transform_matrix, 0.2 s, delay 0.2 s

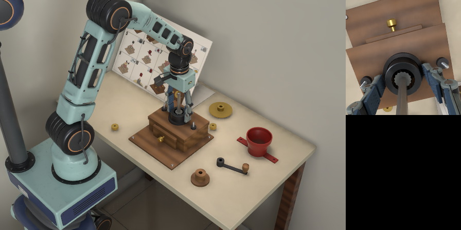R 465 -16 109, 0 -1 -100, -1 100 -1, 70. Base. Camera -498 -915 1240, 54 52 -66, 70 -72 0
matrix: -1.000 -0.014 -0.001 0.465 -0.014 1.000 -0.006 -0.016 0.001 -0.006 -1.000 0.109; gripper: 0.070
base: 0.000 0.000 0.000

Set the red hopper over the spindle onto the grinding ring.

matrix: -1.000 -0.014 -0.001 0.465 -0.014 1.000 -0.006 -0.016 0.001 -0.006 -1.000 0.120; gripper: 0.072
